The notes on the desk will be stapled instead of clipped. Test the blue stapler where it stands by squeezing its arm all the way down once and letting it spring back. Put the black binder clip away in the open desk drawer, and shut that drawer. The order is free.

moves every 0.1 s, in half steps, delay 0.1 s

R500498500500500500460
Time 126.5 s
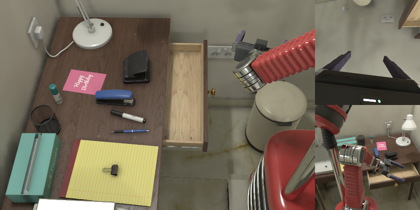C556 R574727463533542585407500536128

R487500498497502505460
R469504495494506514460
R441512491491510526500
R416518486487514538460
R399520483483518545460
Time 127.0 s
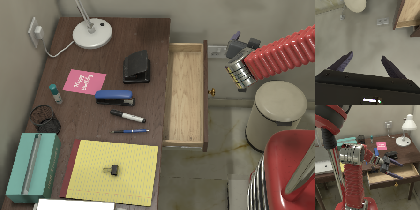C556 R565729461531550581409490541108

R390520482479522548460
R385520481477524547460
R385520481477522547460
R385520481477522547460
R385520481477524547460
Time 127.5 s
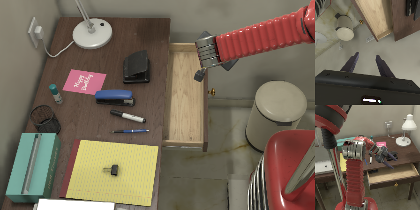C556 R536734457520574564430465562063

R383520480475526548460
R383518480474526546460
R383518482474524544460
R385518481476524543500
R385516481476526543500
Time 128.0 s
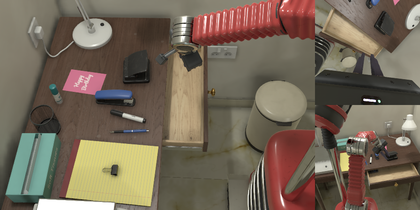C556 R506740452499590543463460584018

R383514480473528542500
R383516482473528540500
R383520482472526538500
R390528482471528536500
R395540485468530533500
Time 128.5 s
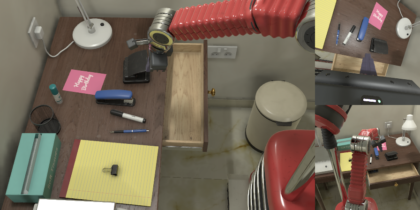C556 R475745447475594525498474597000

R410546486471528528500
R427546489475524522500
R448538489482520516500
R467530494487514512500
R482518495492508507500
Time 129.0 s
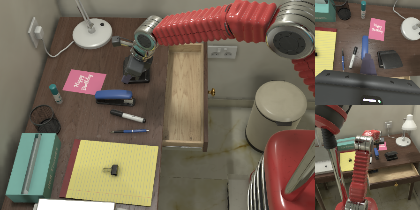C556 R456756444461591512523497597000

R494506500497502503500
hold
R502498499
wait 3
R500496500
hold
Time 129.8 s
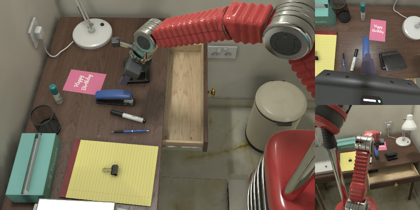C556 R454757443459591510525500597000

hold
R499500498
R495518497
R489538497
R487548498
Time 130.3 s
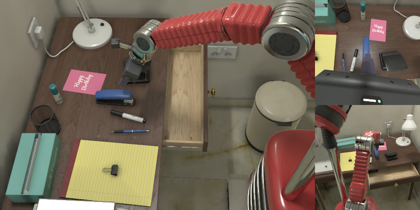C556 R453760443459591510525500597000

R487546498
R493542498
R499536498
R504532499
R504530499
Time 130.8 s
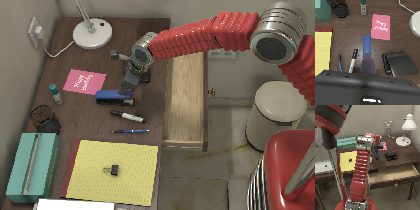C556 R451770443459591511525500597000

R506542498
R506548498
R505554496
R505556496
R503552497
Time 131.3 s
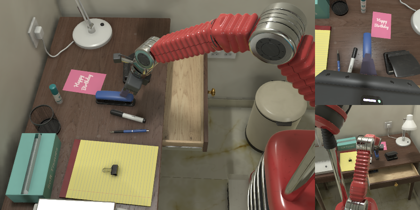C556 R452774443458590511525500597000

hold
hold
R501534497
R497514499
R496494499
R493480498499500498540
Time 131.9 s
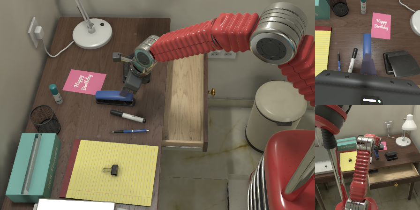C556 R452772443458590511525500597000

R495464489499500498540
R497448478499498498540
R496438459500496500540
R498454440500494500540
R497474417500494500540
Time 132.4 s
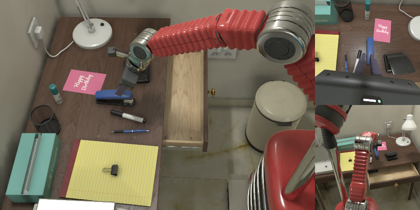C556 R451761437459591510523500597022

R498488404500494500540
R497498394500494500500
R498500392498494501500
R498500392497492499500
R498498392499492498500
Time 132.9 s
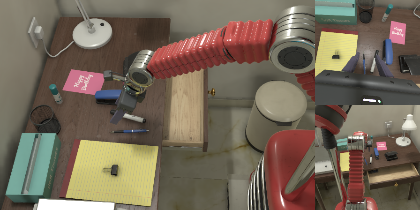C556 R450760411458591507517500598066

R498500392499494498500
R498502392500494500500
R497508396498492501500
R497518403498492501500
R497532423499494498500
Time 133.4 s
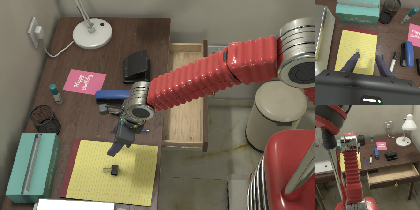C556 R449761383458591505511500599066

R499540442499496498500
R499536465498496501500
R500526479
R500514492500498500500
hold
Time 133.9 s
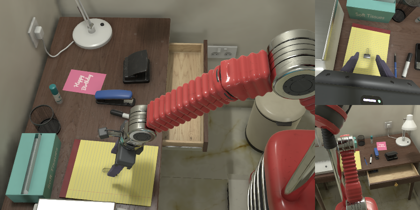C556 R449770372459591503508500600066

R500498500
hold
R501500502500500500484
R499516503
R498534501500498500500
R496542501
R494538502
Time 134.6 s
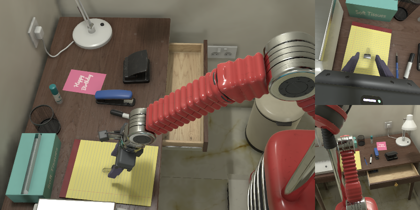C556 R449774372459591503507500600059

R492532502
R494526500
R496514499
hold
hold
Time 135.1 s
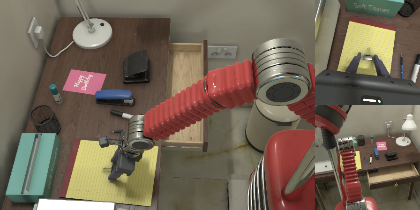C556 R447782372459591503507500600050

R500496500500500500476
hold
hold
hold
hold
hold
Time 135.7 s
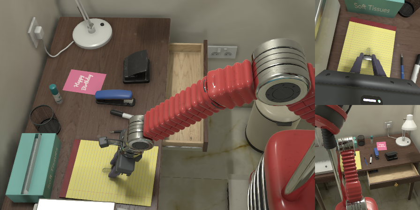C556 R447782372459591503507500600032

hold
hold
R508480504
R516460510
R528442523
R541436538
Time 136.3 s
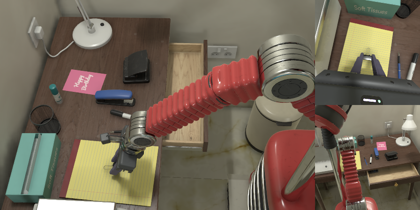C556 R449777373459591503507500600031

R555450556
R566472572499500498500
R569492581
R570496585
R570500585
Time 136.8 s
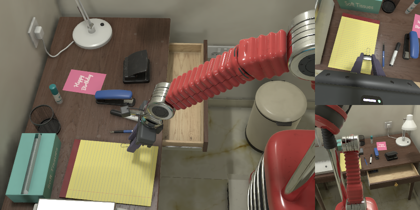C556 R464769390459591502507501600031

R570500585501500497500
R570500585
R570500585
R572502584
R570500585
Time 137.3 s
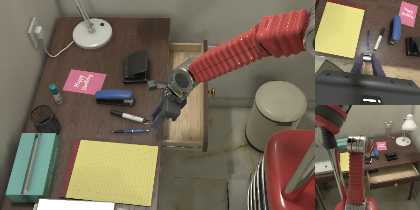C556 R483769413459591502507500600031

R570500585
R570502585
R570502585501500497500
R568506584
R560522580
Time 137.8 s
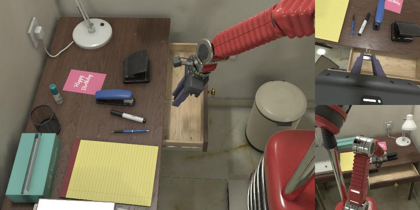C556 R501770435460592502506500600031

R551544570499500498500
R531572551
R511590534
R495600516502500499500
R487598506
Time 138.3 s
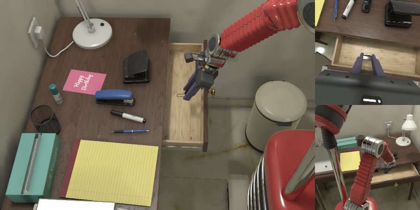C556 R510786449461592502506501600031

R485586500
R487570500
R489550499
R494534500
R496524499
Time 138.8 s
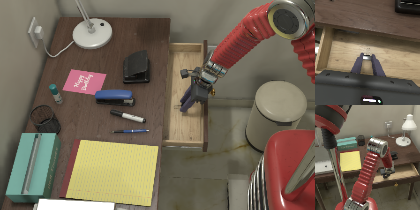C556 R507806449461592502506500600031

R497520499
R498510501
R498502501
R500498500
hold
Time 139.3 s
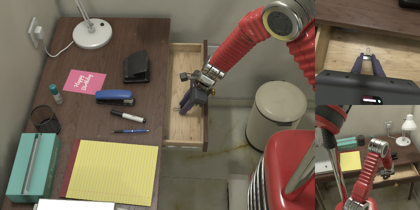C556 R506810449461592502506500600031

hold
R500498500499500498517
hold
hold
hold
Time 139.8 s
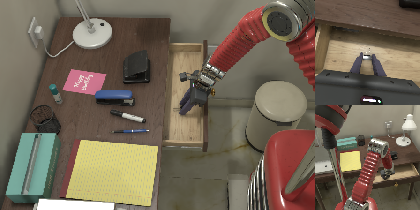C556 R506810449461592502506500600039

hold
hold
R500494500
R506480498
R512460498501500502460
R521434500501500502460
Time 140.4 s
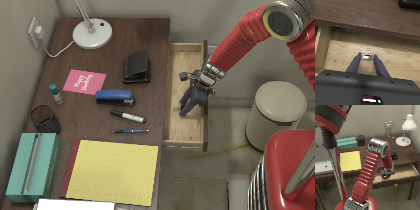C556 R507808449461592502506500600048

R529418499500500500460
R539418503
R546430507500500500500
R562454518500498500460
R578478530
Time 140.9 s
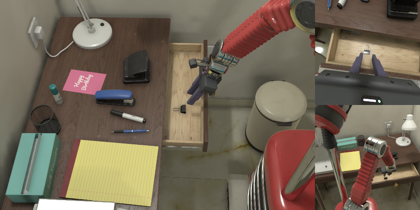C556 R515790450460592503506500600031

R593494536498500501500
R596498539499500503500
R594502540
R589512537500500500500
R570532531
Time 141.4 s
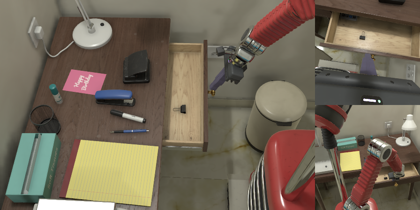C556 R538788459459591502505500600000

R549552523500500500500
R523562512
R506562505
R498548501
R498532501
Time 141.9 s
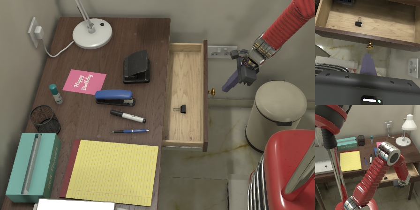C556 R549801464458591502505501600000

R498514501501502502500
hold
hold
hold
hold
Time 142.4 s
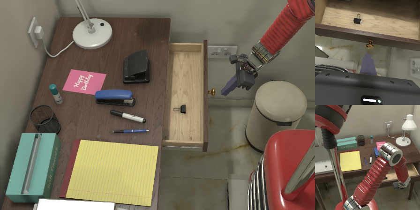C556 R548805465458591502506500600000

R485498500
R469498501
R459498502
R454498502
R439498504501500502500
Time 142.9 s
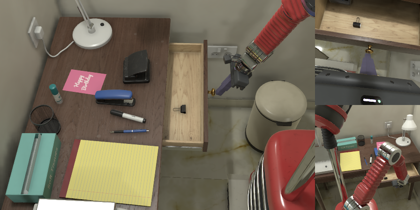C556 R542805465458591502506500600000

R413498504501498504500
R397498505502498506500
R393498506
R389498505500500506500
R389498505500500506500
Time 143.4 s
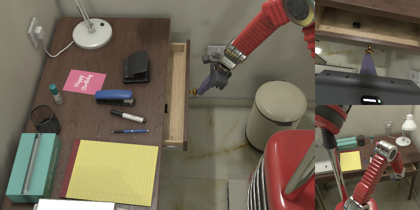C556 R522806466457590503506500600000

R395496505500500506500
R403496505500498506500
R420496504500498506500
R438496502
R454496502
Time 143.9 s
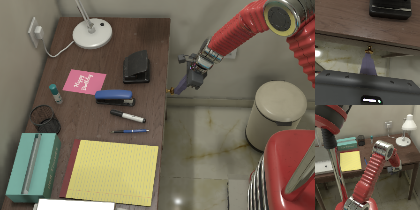C556 R500806467455589503506500600000

R463496501
R465496502
R467496502
R467496502
R469496501
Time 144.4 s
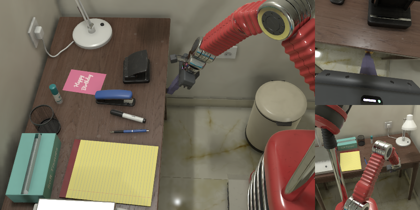C556 R494806468455589502506500600000

R475496501
hold
hold
R498494501502502506540
R518492498501504504540
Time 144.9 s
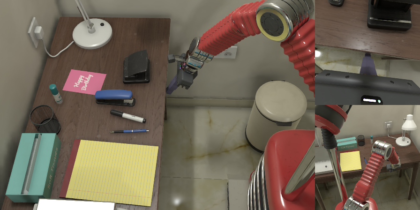C556 R493806468455589502506500600000

R546488498499504503540
R563484499498506501540
R566476498500508500540
R564470497499508498540
R560460496499506496540
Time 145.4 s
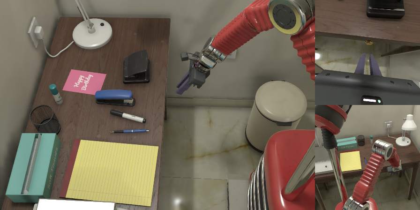C556 R505802467455589505511500599021

R554452498499506496540
R545446497501506496540
R541442498499508496540
R537442497499508498540
R533446498499506498540
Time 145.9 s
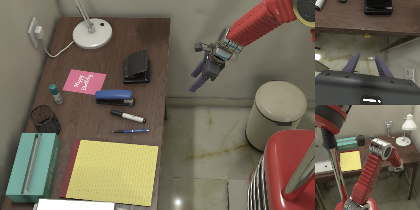C556 R518789467457590508518500598066

R527456498499504498540
R519468500499502498540
R510484499499502498540
hold
hold
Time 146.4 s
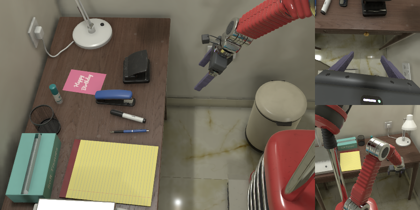C556 R523781466459591509521500598111

hold
hold
hold
hold
hold
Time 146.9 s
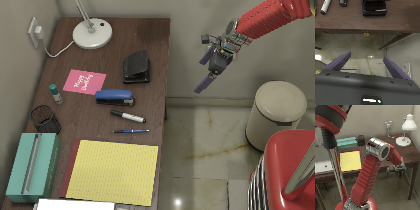C556 R523781466459591509521500598128

hold
hold
hold
hold
hold
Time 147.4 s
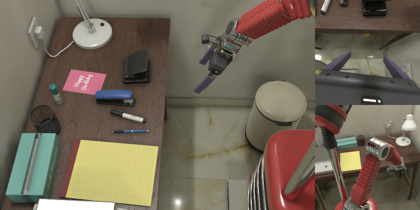C556 R523781466459591509521500598128

done
